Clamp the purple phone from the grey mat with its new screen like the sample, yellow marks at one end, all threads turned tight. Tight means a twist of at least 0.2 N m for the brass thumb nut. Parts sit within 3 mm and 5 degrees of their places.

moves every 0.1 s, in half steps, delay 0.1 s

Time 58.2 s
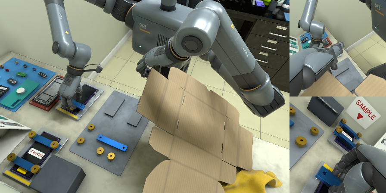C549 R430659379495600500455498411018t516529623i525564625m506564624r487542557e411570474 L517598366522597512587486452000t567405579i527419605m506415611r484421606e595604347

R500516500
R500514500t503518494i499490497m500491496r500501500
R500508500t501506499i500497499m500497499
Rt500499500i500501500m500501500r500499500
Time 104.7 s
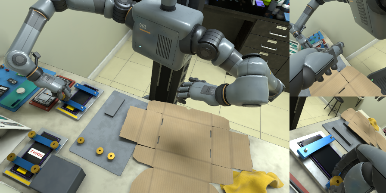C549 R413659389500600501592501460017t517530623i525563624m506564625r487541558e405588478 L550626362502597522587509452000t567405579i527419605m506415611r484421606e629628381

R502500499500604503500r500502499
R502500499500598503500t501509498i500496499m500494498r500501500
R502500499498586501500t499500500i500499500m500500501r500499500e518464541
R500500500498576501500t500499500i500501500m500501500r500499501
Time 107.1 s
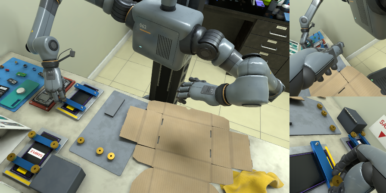C549 R414659388500600500512500401022t516527624i525565625m506566625r487540567e409580493 L550626362502597522587509452000t567405579i527419605m506415611r484421606e629628381

R500500500t500497500i500504500m500504500
Ri500504500
hold
hold
R500488500
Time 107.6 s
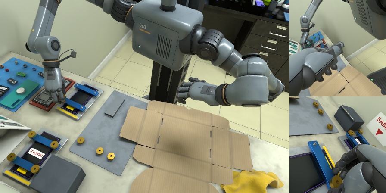C549 R414659388500600500510500400029t516524624i526569625m506570625r487540567e410579493 L550626362502597522587509452000t567405579i527419605m506415611r484421606e629628381

R500472500t501500500
R504458492500478500500t501495500i501505500m500505500
R513450481502448499500t500494500i501506500m500506500
R518462470502426499500
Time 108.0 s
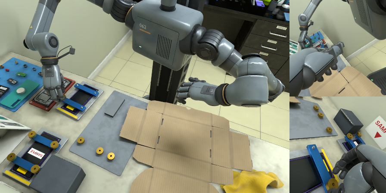C549 R415652387499600500522500402034t517522624i526572625m506572625r487540567e409579492 L550626362502597522587509452000t567405579i527419605m506415611r484421606e629628381

R520482463499412498500
R522496462499404498500e485520405
R522500462499402498500t500499500m500500499e492520392
R523500461497402500500
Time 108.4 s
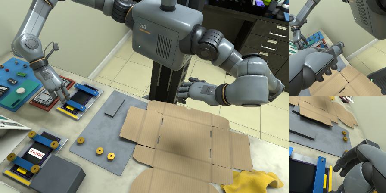C549 R419649381500600501572501430041t517518624i526576625m506576625r487540567e407582479 L550626362502597522587509452000t567405579i527419605m506415611r484421606e629628381

R524500462498402501500
R523500463500402500500
R523500463500402500500
R524502465498402501500
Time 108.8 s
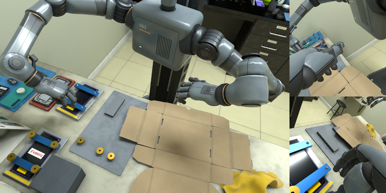C549 R424649372500600500600500498042t516518624i526576625m506576624r487540567e409588453 L550626362502597522587509452000t567405579i527419605m506415611r484421606e629628381

R522500466500402503500
R522500466500404503500
R522500466500404503500
R522500466500402503500e580490424
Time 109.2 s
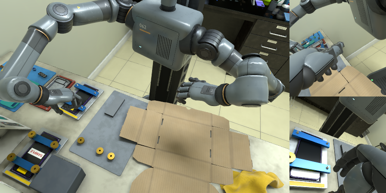C549 R429649364501600499575500566042t516517624i526576625m506576624r487540567e422591429 L550626362503597522587509452000t567405579i527419605m506415611r484421606e629628381

R521500465500402503500e583476434
R520500463500402503500e576474452
R519500461498402501500e562476467
R518500460498402501500e550470481
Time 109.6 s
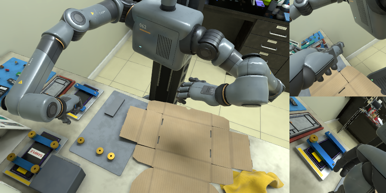C549 R434649356501600500511500599042t516517624i526576625m506576624r487540567e439588415 L550626362503597522587509452000t567405579i527419605m506415611r484421606e629628381

R518500460498402501500
R518500460498402501500
R518500460498402501500
R519510461497406500500
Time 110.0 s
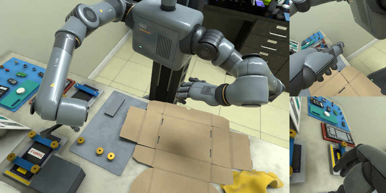C549 R439649346500600500433500574042t516517624i526576625m506576624r487540567e449579412 L550626362502597522587509452000t567405579i527419605m506415611r484421606e629628381

R518522464497414500500
R512530476497438500500
R506532488500468500500
R501524494500490500500
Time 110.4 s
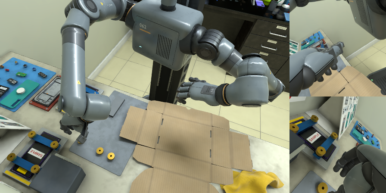C549 R443653340500600500405500531042t516517624i526576625m506576624r487540567e448575413 L550626362502597522587509452000t567405579i527419605m506415611r484421606e629628381

hold
hold
hold
R500508500
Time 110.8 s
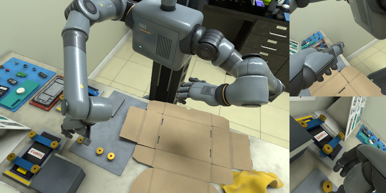C549 R443656339500600500403500526042t516517624i526576625m506576624r487540567e448577413 L550626362502597522587509452000t567405579i527419605m506415611r484421606e629628381

R500520500t500504500i500497500m500498500
R498534501t500505500i500495500m500496500
R498542501t500505500m500496500
R498534501t500503499i500498500m500499500
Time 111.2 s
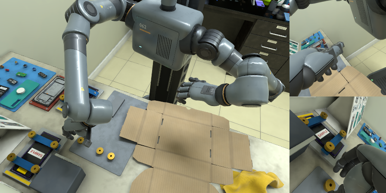C549 R443660339500600500404500526037t517520624i526573625m506574624r487540567e448579412 L550626362502597522587509452000t567405579i527419605m506415611r484421606e629628381

R498524501t501510498i500496499m500496499r500500498
Rt500502500i500498500m500499500r500501500
R500504500t501506499i500496499m500497499r500500499
Rt500495501i500502501m500500501r500500501
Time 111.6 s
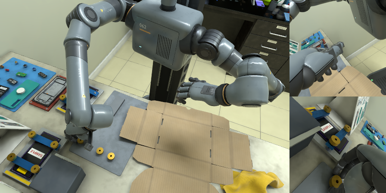C549 R442666339500600500404500526026t517527623i526569624m506570624r487540566e448582411 L550626362502597522587509452000t567405579i527419605m506415611r484421606e629628381

Rt500496501
Rm500501501
R498498501i500501500
hold
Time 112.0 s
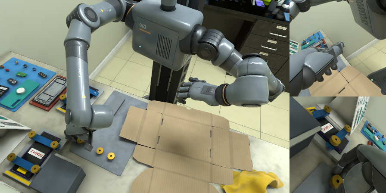C549 R442666339500600500404500526031t517523624i526571625m506570625r487540566e448582411 L550626362502597522587509452000t567405579i527419605m506415611r484421606e629628381

Rt500507500i499493500m500495500
hold
Ri499493500m500495500
Rt500501500i500495500m500495500
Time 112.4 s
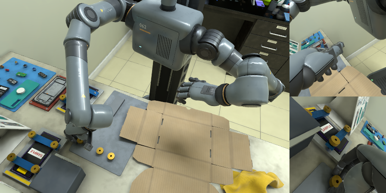C549 R442666339500600500404500526022t517528624i525566625m506566625r487540566e448582411 L550626362502597522587509452000t567405579i527419605m506415611r484421606e629628381

Ri500498499m500494500
Rt501510497i499494498m500497498r500500499
Rt502522494i499490497m500494497r500500497
Rt502524492i499489497m500493496
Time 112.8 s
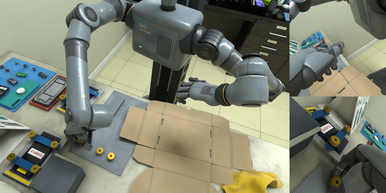C549 R442666339500600500404500526020t517527624i525563625m506563625r487540566e448582411 L550626362502597522587509452000t567405579i527419605m506415611r484421606e629628381

R500492500t502520494r500500497
R500478500m500491496r500500497
R500456500t503519494r500500497
R498434501500498500500t503520493i499489496r500500497
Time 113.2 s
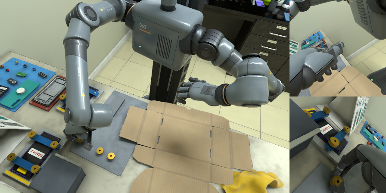C549 R442663339500600500404500526017t516530624i525563625m506565624r487540562e448579412 L550626362502597522587509452000t567405579i527419605m506415611r484421606e629628381

R495430514500482500500t504521493i499488496m500490496r500500497e485438531
R493446538500452500500
R492468560499426498500t504524492i499487496m500489496r500501498
R490486571500414497500t504526490i499486495m500488495
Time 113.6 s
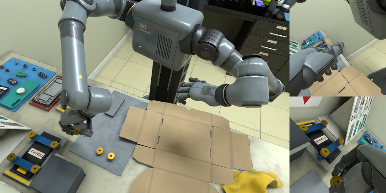C549 R441651342500600500400500509017t516530624i525563625m506565624r487540559e444568419 L550626361502597523587509452000t567405579i527419605m506415611r484421606e629628381

R490498574502410499500r500501499
R492502573502408499500r500501499
R493500575500408497500t504525491r500501499e433484626
R493500575500408497500e439502629
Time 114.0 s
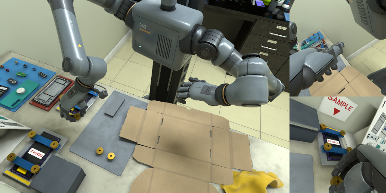C549 R439649358500600500417500444016t516531623i525563625m506565624r487542557e428557443 L550626362502597523587509452000t567405579i527419605m506415611r484421606e629628381

R492504570499412498500e443522626
R492516563502422499500e453536609
R493526548502440499500e468538575
R495530524500468497500e484524532
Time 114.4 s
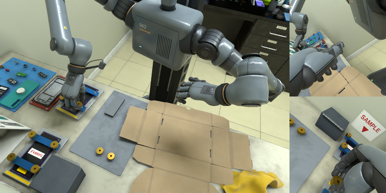C549 R438651374500600500469500405017t516530623i525562625m506565624r486542557e416561469 L550626362502597522587509452000t567405579i527419605m506415611r484421606e629628381

R498528507e493512500
hold
R502504499500500500500
hold
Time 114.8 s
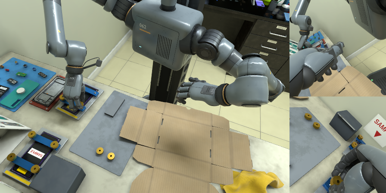C549 R437656376501600500483500402017t516530623i525562625m506565624r486542557e414564473 L550626362502597522587509452000t567405579i527419605m506415611r484421606e629628381

hold
R500502500
R502506499498500501500
R503508500
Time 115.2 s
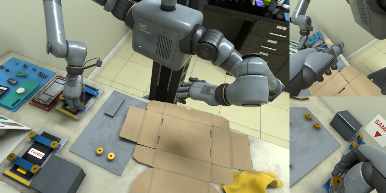C549 R437656376500600500483500401017t516530623i525562625m506565624r486542557e414564472 L550626362502597522587509452000t567405579i527419605m506415611r484421606e629628381

R501508502
R498508501
R498508501
R500504500
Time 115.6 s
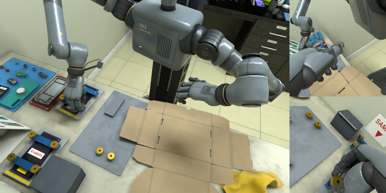C549 R438658376500600499483499401016t517530623i525562625m506564624r486542557e414564471 L550626362502597522587509452000t567405579i527419605m506415611r484421606e629628381

hold
hold
R500502500503534500500t504522492i499488496m500489495e496510488
R499502498503568500500t503520493i499489496m500490496e495516469
R498500497501584502500t503518495i499490497m500491497
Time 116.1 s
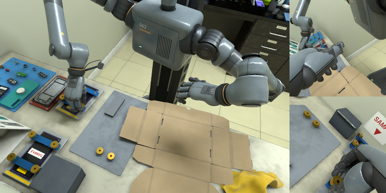C549 R438658376500600500473500404017t517531623i525562625m506565624r486542557e413565470 L550626362502597522587509452000t567405579i527419605m506415611r484421606e629628381

R498500497501598502500i499491497m500492497
R496500498501606502500t503518494
R497502500501608502500t502518494
R497502500501610502500t502517495i499492498e537508408
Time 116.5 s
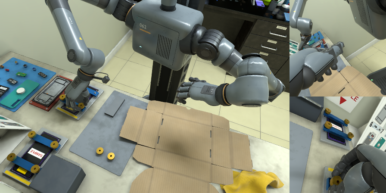C549 R437658376501600500417501445017t517530624i525562625m506564624r486542557e416566455 L550626362502597522587509452000t567405579i527419605m506415611r484421606e629628381

R498500501501610502500t502518494i499491497
R497500502501608502500t503520494e535518430
R497500502501608502500t503519494i499490497
R498500504501608502500t503520494m500491497
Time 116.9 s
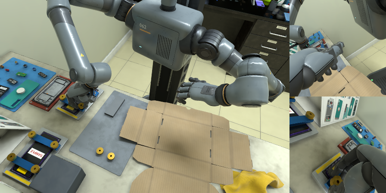C549 R437658375501600500403501524017t517530624i525562625m506564624r486542557e424569437 L550626362503597522587509452000t567405579i527419605m506415611r484421606e629628381

R498500504501608502500
R496500505500608500500e501540477
R498500507500608500500
R498500507500606500500t502518494i499491497m500492497
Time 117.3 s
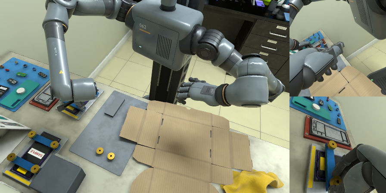C549 R436658376500600500462500592017t517529624i525562625m506564624r486542557e425579429 L550626361502597522587509452000t567405579i527419605m506415611r484421606e629628381

R498500507500608500500
R498500507500608500500t501517495i499492498m500493497
R499500506500608500500
R499500506501608502500t503519495
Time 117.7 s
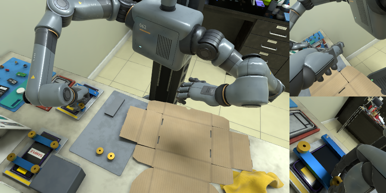C549 R436658377500600500532500595017t516529624i525562625m506564624r486542557e421585432 L550626361502597522587509452000t567405579i527419605m506415611r484421606e629628381

R499500506500608500500t503518495
R499500506498610501500
R501500504498610501500t503515496i500494498m500494498
R501500504498610501500
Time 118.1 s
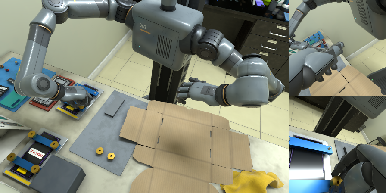C549 R436658377499600501591500541017t516529624i525562625m506564624r486542557e412587445 L550626362502597523587509452000t567405579i527419605m506415611r484421606e629628381

R500500503498610501500t504514496e476478597
R501500502498610501500i500494498
R501500502498610501500m500493497
R500500500498604501500t501508498i500496499m500496498
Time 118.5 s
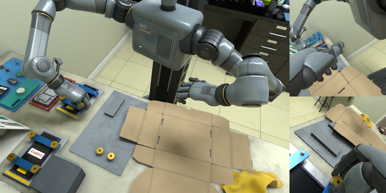C549 R437658377500600501592501461017t517530624i525563625m506565625r486542557e407583465 L550626362502597523587509452000t567405579i527419605m506415611r484421606e629628381

R500500500498592501500t500501500i500499500m500499500
R500500500500584503500t499499500i500501500m500501500e521438519
R499500498500560503500t499498500m500501500
R499500498497528502500t500498500i500501500m500501500
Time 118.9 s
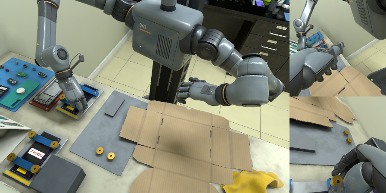C549 R437658377501600502543501410020t516529624i525564625m506567625r486542557e409574475 L550626362502597522587509452000t567405579i527419605m506415611r484421606e629628381

Rt500497500i500502500m500502500
Rt500495500i501507500m500504500r500499503
Rt500496500i501506499r500499505
Rt501498500m500501500r500499505
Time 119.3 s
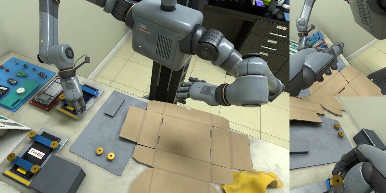C549 R437659377500600500531500405028t516525624i525569625m506570625r487542558e411570475 L550626362503597522587509452000t567405579i527419605m506415611r484421606e629628381

R503498500500486500500i500500499m500499500r500499506
R501498502500454500500i500499500r500499505
R497498502499426498500
R494498502499410498500r500500502
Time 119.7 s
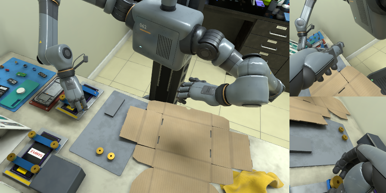C549 R437658377499600501553501415030t517524624i526570624m506570625r487540565e408578474 L550626362502597522587509452000t567405579i527419605m506415611r484421606e629628381

R496500501499398498500
R500500500499392498500
R500500500499390498500e511524410
R498500501500390500500
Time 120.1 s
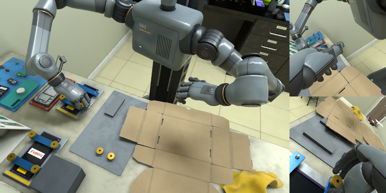C549 R436658377500600500594500466030t517524624i526570625m506570625r487540567e407585465 L550626362502597522587509452000t567405579i527419605m506415611r484421606e629628381

R497500500498392501500
R497500500498392501500
R499500498501392502500e541498418
R499500498500390503500
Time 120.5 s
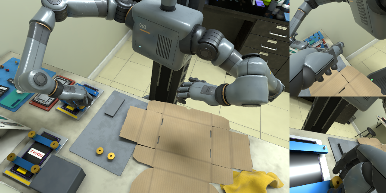C549 R436658377501600499584499555030t517524624i526570625m506570625r487540567e414588441 L550626362503597522587509452000t567405579i527419605m506415611r484421606e629628381

R499500498500390503500
R499500498500392503500
R499500498500390503500e536470464
R500500497498390504500
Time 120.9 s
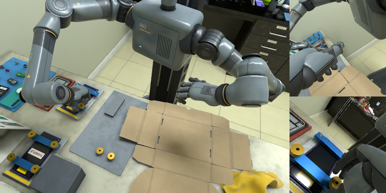C549 R436658377502600500517500599030t517524624i526570625m506570625r487540567e422584431 L550626362503597522587509452000t567405579i527419605m506415611r484421606e629628381

R500500497498392504500
R500498497498390501500
R500500497498390501500e506454515
R500500497498392501500
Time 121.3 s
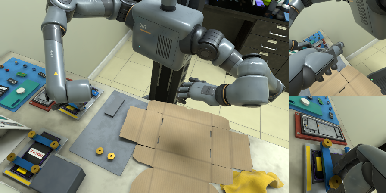C549 R437658376501600500447501585030t517524624i526570625m506570625r487540567e425578430 L550626362502597522587509452000t567405579i527419605m506415611r484421606e629628381

R502498499500392500500
R502498499500392500500
R503500500499392498500e478466561
R501500502499394498500
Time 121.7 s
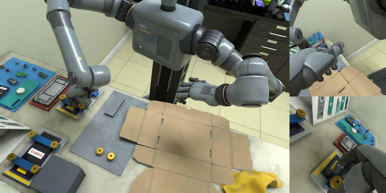C549 R437658375500600500402500517030t517524624i526570625m506570625r487540567e422570438 L550626362502597523587509452000t567405579i527419605m506415611r484421606e629628381

R501500502499394498500
R501500502499392498500
R501500504499392498500t500502500i500499500m500498500e469502597
R499500506499402498500t500505500i500496500m500495500
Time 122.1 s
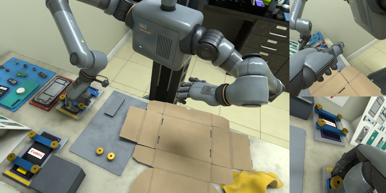C549 R438658376500600500427501432030t517524624i526570625m506570625r487540567e414566461 L550626362502597523587509452000t567405579i527419605m506415611r484421606e629628381

R500498503499414498500t500505500i500496500m500495500e485510568
R498500501500426497500t500505500i500495500m500494500e493504548
R497500500499454498500t500505500i500495500m500500499
R497500500499488498500t500500499i500501500m500498499
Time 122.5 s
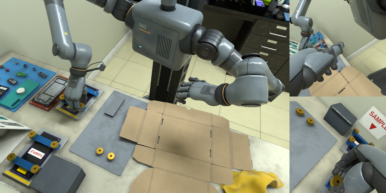C549 R438658377500600501476501403021t517528624i525566625m506566625r487540567e412567471 L550626362502597522587509452000t567405579i527419605m506415611r484421606e629628381

R500502500502526499500t500508497i500498499m500496498r500500499
R499502498500558500500t500514495i500495498m500492497r500500497
R499502496500572503500t501516496i499493498m500491497e519478444
R498500497501586502500t502517495i499493498m500490496r500500497
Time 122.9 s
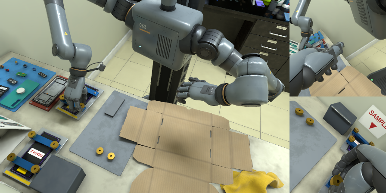C549 R438658376501600500462501407018t517530623i525564624m506566624r487540565e413566469 L550626362502597522587509452000t567405579i527419605m506415611r484421606e629628381

R498500497501606502500t502519494i499493498m500489496r500500497e533486406
R498500497501616502500r500500497
R496500498501618502500r500500497
R497500500501618502500r500500497e538518413
